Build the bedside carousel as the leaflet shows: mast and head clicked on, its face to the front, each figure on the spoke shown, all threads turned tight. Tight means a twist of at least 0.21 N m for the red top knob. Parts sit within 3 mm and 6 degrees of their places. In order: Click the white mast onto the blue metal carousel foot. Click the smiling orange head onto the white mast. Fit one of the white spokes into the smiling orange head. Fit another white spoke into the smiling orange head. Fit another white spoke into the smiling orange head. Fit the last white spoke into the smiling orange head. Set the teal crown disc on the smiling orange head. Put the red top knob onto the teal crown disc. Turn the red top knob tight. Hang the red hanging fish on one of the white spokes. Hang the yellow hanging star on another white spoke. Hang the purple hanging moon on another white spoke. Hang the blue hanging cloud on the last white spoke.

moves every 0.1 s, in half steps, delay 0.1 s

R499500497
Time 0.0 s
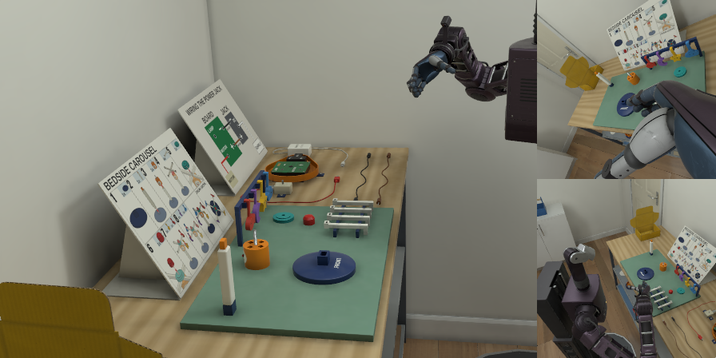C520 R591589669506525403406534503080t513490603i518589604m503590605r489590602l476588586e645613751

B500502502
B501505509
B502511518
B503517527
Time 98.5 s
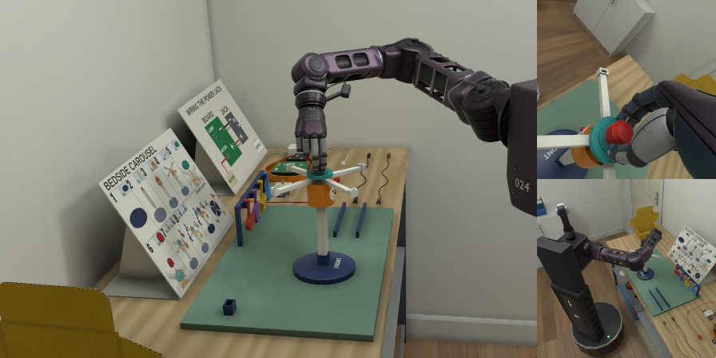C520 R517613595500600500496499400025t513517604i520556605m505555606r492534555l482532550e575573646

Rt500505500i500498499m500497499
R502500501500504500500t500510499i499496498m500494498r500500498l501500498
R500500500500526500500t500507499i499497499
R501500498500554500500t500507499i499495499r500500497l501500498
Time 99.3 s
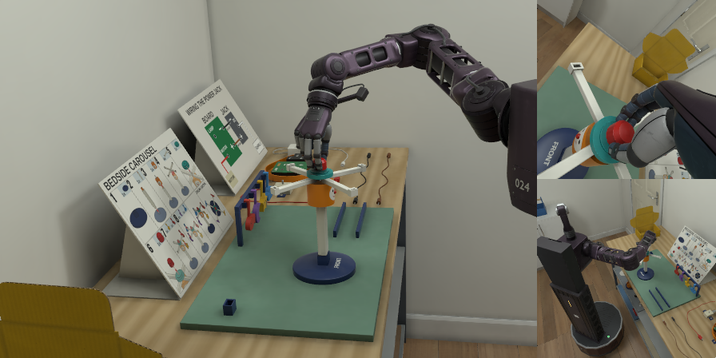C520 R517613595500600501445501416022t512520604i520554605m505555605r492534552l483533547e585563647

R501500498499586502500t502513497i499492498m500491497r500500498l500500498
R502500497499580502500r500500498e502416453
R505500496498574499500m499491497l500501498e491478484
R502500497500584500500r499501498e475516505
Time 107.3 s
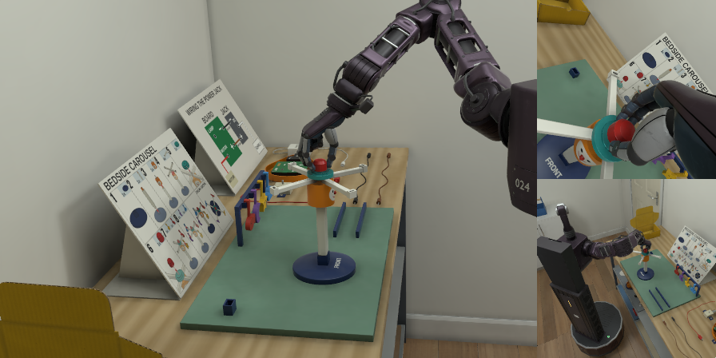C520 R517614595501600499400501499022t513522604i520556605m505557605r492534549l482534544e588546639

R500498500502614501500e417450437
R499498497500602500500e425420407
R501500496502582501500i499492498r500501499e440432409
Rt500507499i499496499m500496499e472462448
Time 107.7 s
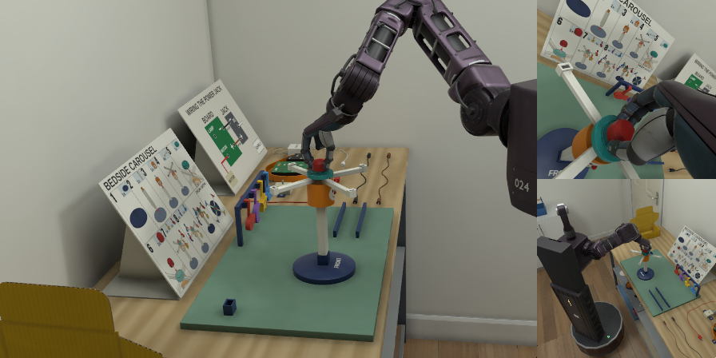C520 R516614595500600500426500568022t513522604i520556605m505557605r492534548l482535543e572538628

R501498498500488500500t501500500i500501500m500499500r500499500
R502498501498442499500t501498500i500503500m500502500r500499501e545512540
R503500499498410499500t500496500i500504500m500504500
R503500499500394500500t499494500i500506500m500507500r500500502l500500501e581522555
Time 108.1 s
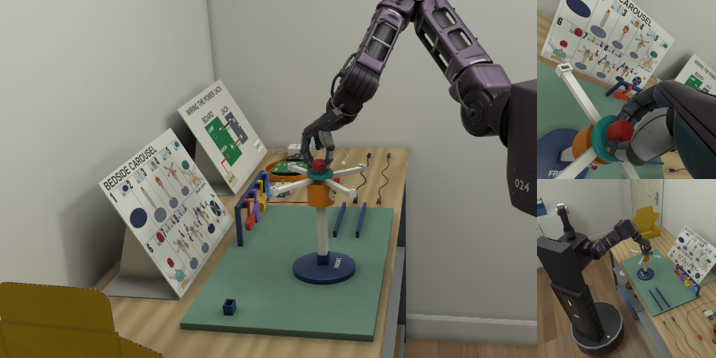C520 R516614595501600500417501556026t515520605i520558605m505558606r492534548l482535543e573534625

R502500497500388500500t498495500m500505500r500499502l500499503
R502498497500396500500t499497500r500500504
R499498497499416502500t499500500r500500504l501498503e531496504
R496498499501428503500r500500502l501499503e519538532
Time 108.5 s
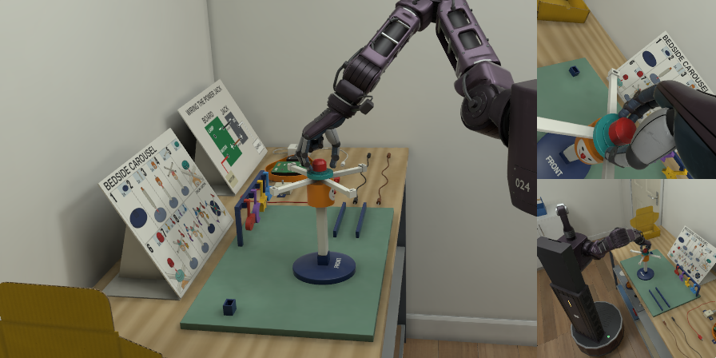C520 R517614595501600500401501484036t513515605i520563605m505564606r492534552l482534546e587536633

R496498502501432503500r500500502l501499502e514598569
R500500500500420500500r500500502
R501500498500408500500l500500501
R500500493500400500500
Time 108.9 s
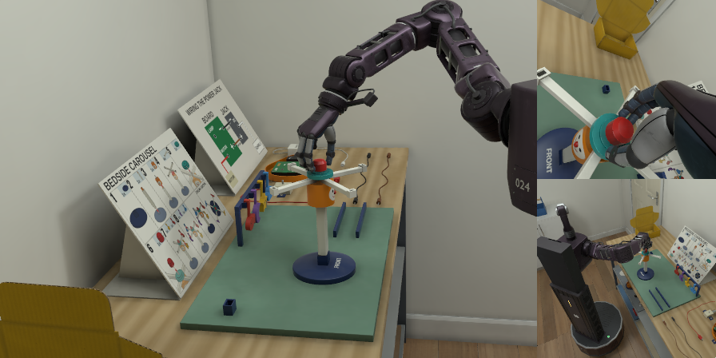C520 R517614596500600500423500436036t513515605i520563605m505564606r492533554l482532549e590552643

R500500493503394499500t500504500i500496500m500496500r500500501l500500501
R501500496503404499500t500505500i500495500m500494500
R499500497500422500500t500505500i500495500
R501500498500454500500t500505500i500495500m500494500
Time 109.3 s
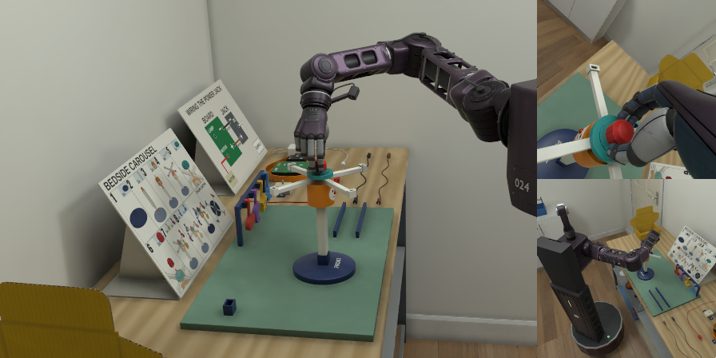C520 R516613595500600499482499402028t513519605i520559605m505559606r492533555l482532550e579570647

Rt500499500i500495500m500494500
Ri500494500m500499500
Rt500506499i500498500m500498499
Rt500514497i499498499m500496498r500501498l500501499
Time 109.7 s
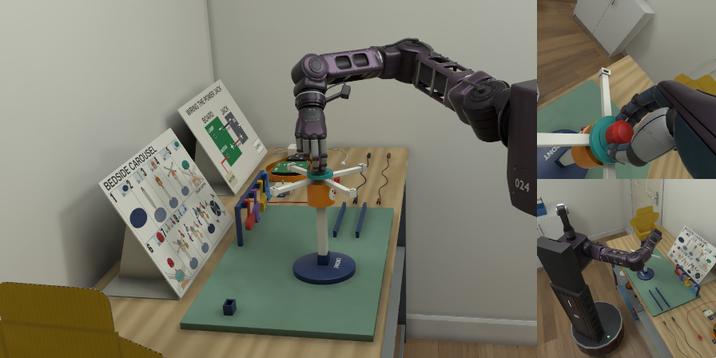C520 R517613595500600499496499400025t513518605i520555606m505556606r492533556l482532550e575573646

Rt501515497i499497499m500495498r500500497l501500498
Rt501512497i499496498m500494498l501500498
R499500497502520501500i499495498r500500498l501500498
R499500497502544501500m500493497r500500498l500500498
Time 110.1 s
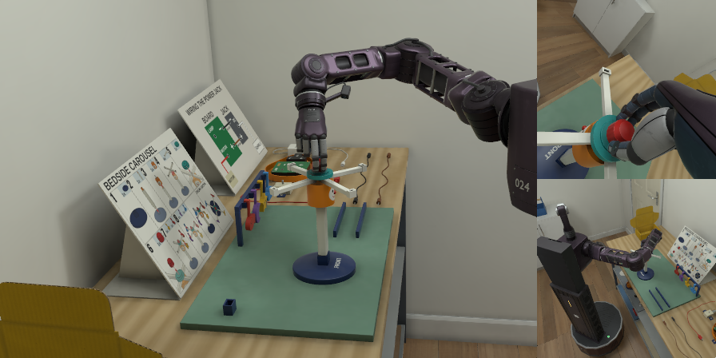C520 R517614595500600499496499400022t513521605i520556606m505557606r492534553l483533548e575573646

R501500498500574500500r500500498l500500498
R501500498500596500500t501512497i499494499r500500498l500500498
R503500499500602500500t501514496m500492497r500500498
R500500500500596500500t501515496i499493498r500500498l500501498
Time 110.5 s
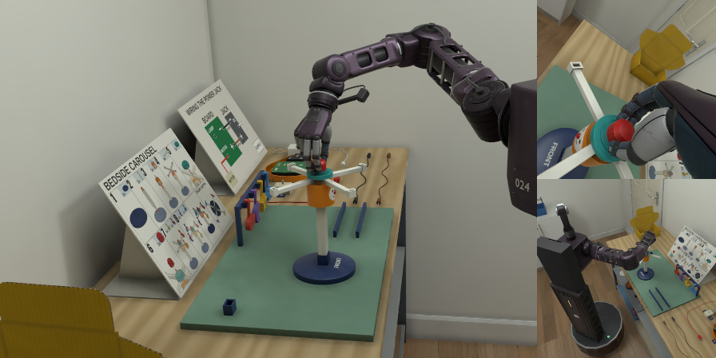C520 R517614595500600501442501418022t513522604i520556605m505557605r492534550l483533545e584565647

R500500500500590500500r500501498
R501500498500582500500t501514496m499491497e506402448
R502500497500574500500l500501499e495460475
R501500496499580502500e481512504
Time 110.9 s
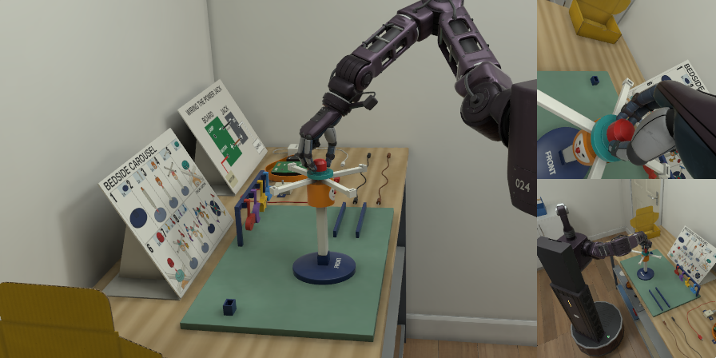C520 R517614595501600501406501467022t513522604i520556605m505557605r492534548l482534544e589545639

R499500497499596502500r499501499
R498498499501608503500e431504485
R500498500502612501500e419462448
R501500498502606501500e423424410
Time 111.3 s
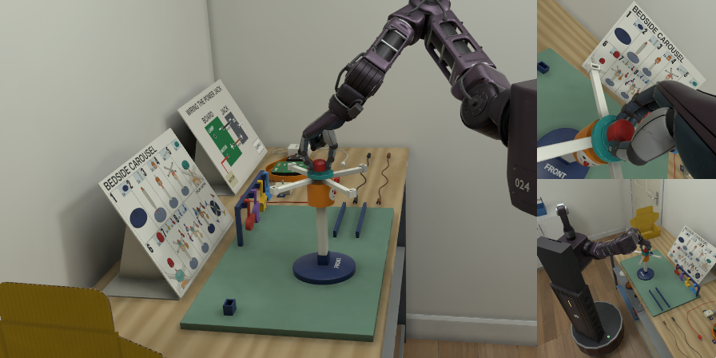C520 R517614595500600500406500534022t513522604i520556605m505557605r491535547l482534543e581546638

R501500496502586501500e437428407
R501500496500552500500t500509498i499496499m500495498e464454435
R500500500497498501500t500501500i500499500m500499500
R502498501500450500500t501498500i500502500m500502500
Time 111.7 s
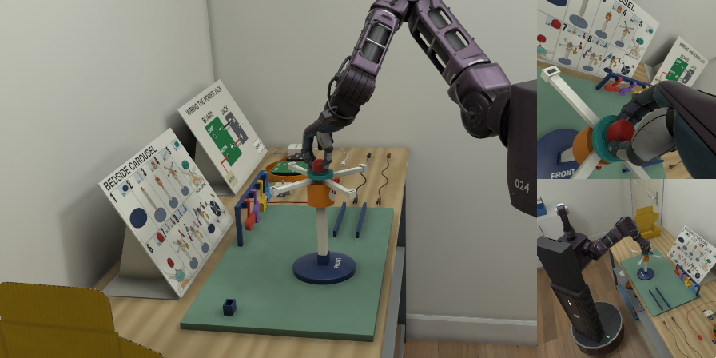C520 R516614595500600500434500575022t513521604i520556605m505557605r491535547l482535543e568533622

R503498499500416500500t500497500i500504500m500504500e565520554
R503500499500398500500t499495500i500507500m500507500r500500501l500500501
R504500498500388500500t499495500r500500503l500498502e578512538
R502500497500394500500t499497500r500499503l500499504
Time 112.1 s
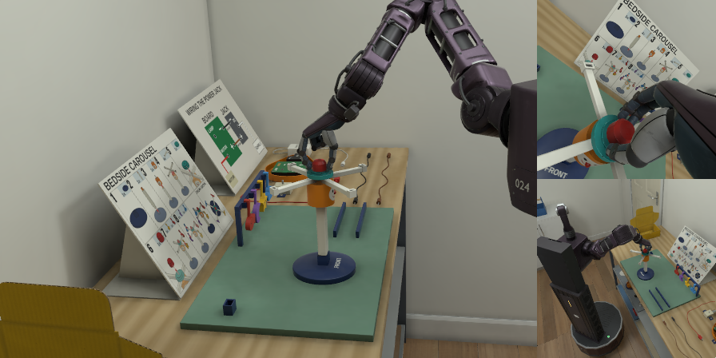C520 R516614595500600500406500533030t514518604i520560605m505561605r491535548l482535543e580536630

R499498497500412500500r500499505e533488498
R497496501499430502500m501500500l500500502e520520521
R496496502501436503500r500500504l500500501e516576559
R499500502502428501500r500500502l500500501e507624579
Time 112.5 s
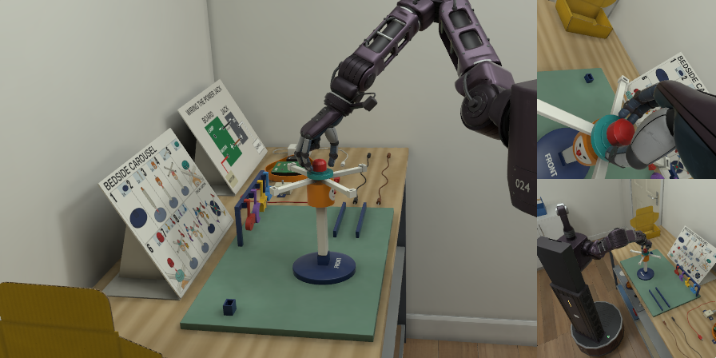C520 R517613596500600500407500464036t513515604i520563605m505564606r491534553l482533547e589537633

R501502498501414498500l501500501
R502500494501404498500r500500501l501500501
R501500491500394500500l500500501
R500500493500398500500t500505500i500495500m500494500l500500502
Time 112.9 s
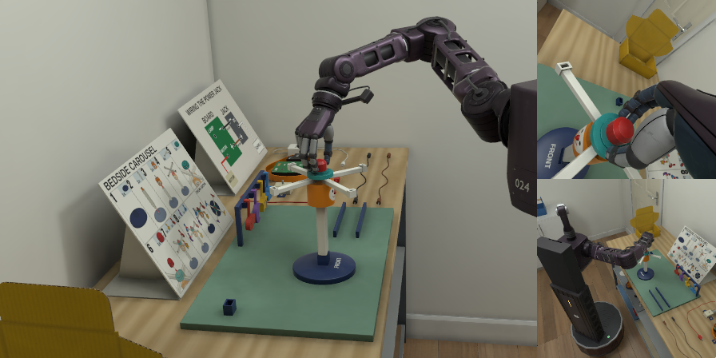C520 R517614596500600500445500417036t513515604i520564605m506564606r491534555l482533548e587561646

R499500497500416500500
R500500500503442499500t500505500i500495500m500494500
R503500499503472499500t500504500i500495500m500494500
Rt500504500i500495500m500494500
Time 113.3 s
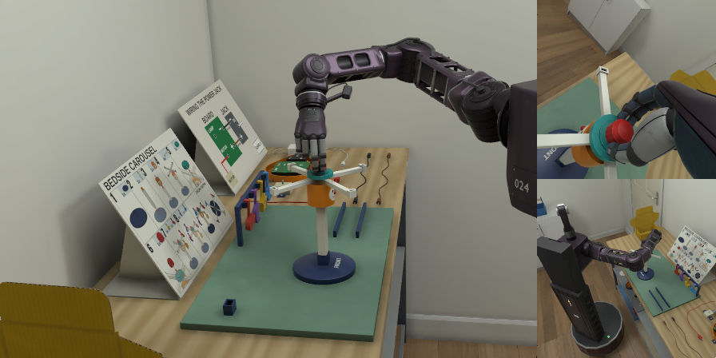C520 R516613595500600499494499400026t513519605i520558605m506558606r491534556l482533550e576573646

Rt500499500i500495500m500499500
R500500500t500504499i499499500m500497499
R500500500500502500500t501511498i499497499m499495498r500500498l501500499
R500500500500522500500t501516496i499495498m499492497l501500498
R501500498502548501500t501516496i499493498m499491496r500500497
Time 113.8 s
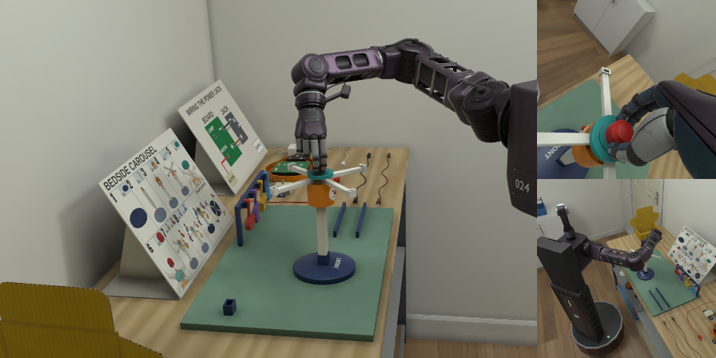C520 R517613595500600500495500400023t513520605i520556606m505556606r491534555l482533550e575573646

R501500498503576499500t501516496i499492498m500490496l500500498
R501500498500596500500r500500498l500500498
R500500500500602500500r500500498
R502500501500598500500r500500498l501500498e541394467
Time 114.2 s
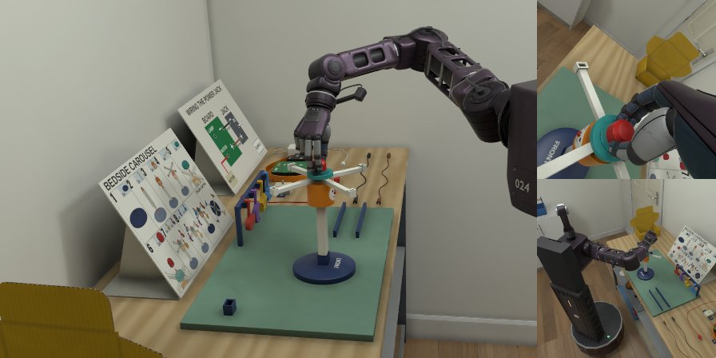C520 R516614595500600501449501414022t513521605i520555605m505556606r492534552l482533547e584565647

R500500500500588500500
R502500497500580500500r500500498l500500498e504402447
R503500495500574500500e494462477
R502500497500576500500e482512505
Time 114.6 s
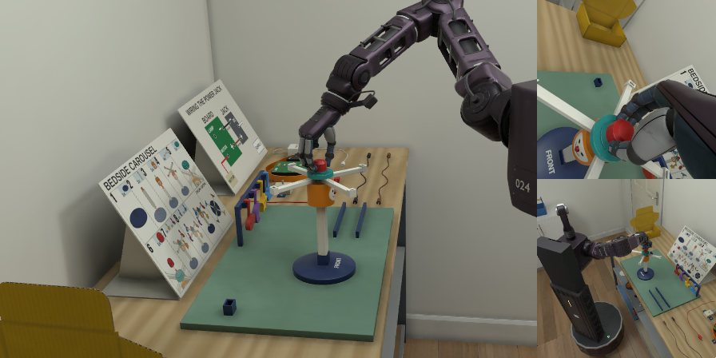C520 R517614596501600501407501462022t513522605i520555605m505556606r492534550l482533545e589544638

R500500500501592503500r500501498l500501499
R500500500501608503500e435500483
R499500497502614501500e416470453
R499500497502606501500e420434415
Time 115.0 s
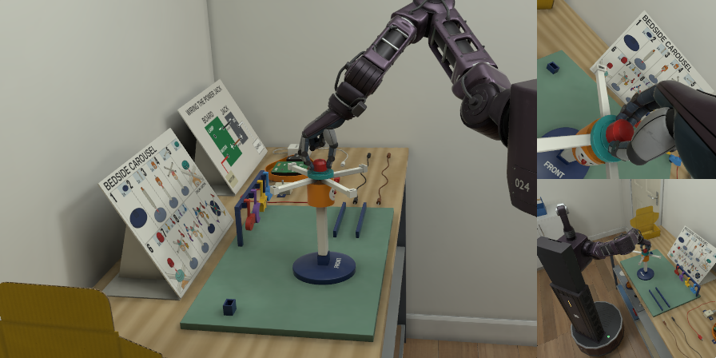C520 R517614596501600500401501514022t513521605i520555605m506556606r492534548l482534544e582545637

R499500497502586501500e439426404
R501500496500550500500t501509498i499495499m500494498
R501500498500500500500t500502500i500499500m500499500
R502500501499450502500t500498500i500502500m500502500e539512536
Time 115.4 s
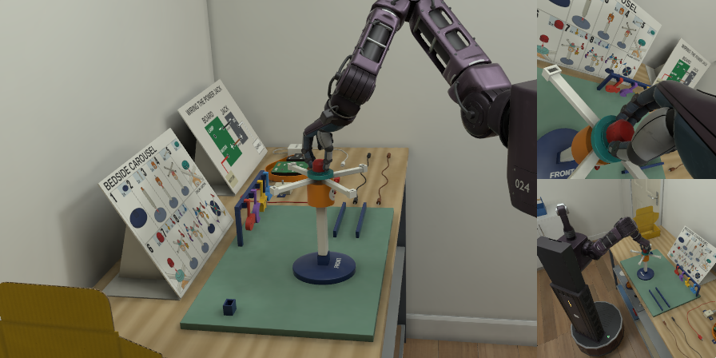C520 R516614595501600500434500575022t512521605i520555605m506556606r492535548l482534543e569533622

R503500499500414500500t500497500i500504500m500504500
R504500498500396500500t499494500i500508500m500508500r500500501l500500501e577524557
R502500497500390500500t499494500r500498502l500500502
R502500497500396500500t500497500m500503500r500499505l500499502
